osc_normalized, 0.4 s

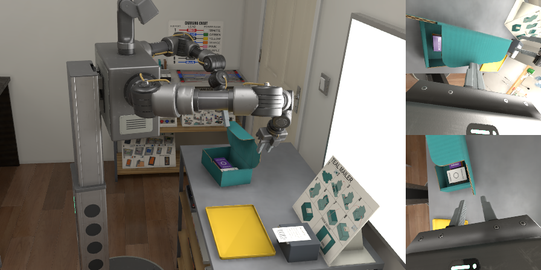R 578 -160 1008, -4 44 -90, 100 3 -3, 34. L 505 64 1032, 2 -58 -82, 3 -82 58, 0. Base. Camera -245 -1581 1821, 33 84 -43, 94 -34 5

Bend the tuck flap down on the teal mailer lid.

[0.000, 0.000, 0.000, 0.000, 0.000, 0.000, 0.38, -0.027, -0.003, 0.213, 0.000, 0.000, 0.000, 1.00, 0.000, 0.000, 0.000]
